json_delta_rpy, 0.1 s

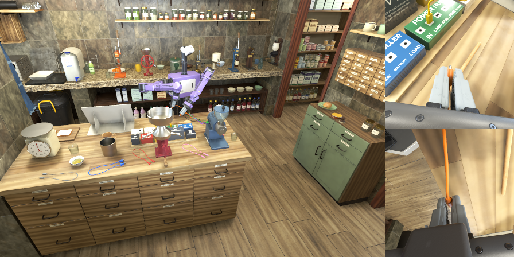R 316 -255 136, -9 -22 -97, 93 -37 0, 11. L 481 -237 121, 13 -75 -65, -98 -18 1, 11. Base. Camera 2202 -1029 1128, -75 40 -53, 46 89 1

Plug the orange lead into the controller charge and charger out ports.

{"right": {"position": {"x": 1.1, "y": 2.5, "z": 3.4}, "rotation": {"roll": 0.0, "pitch": 0.0, "yaw": -0.3}, "grip": 0.00}, "left": {"position": {"x": 2.0, "y": 2.3, "z": 3.4}, "rotation": {"roll": -0.3, "pitch": -0.2, "yaw": 0.5}, "grip": 0.00}}
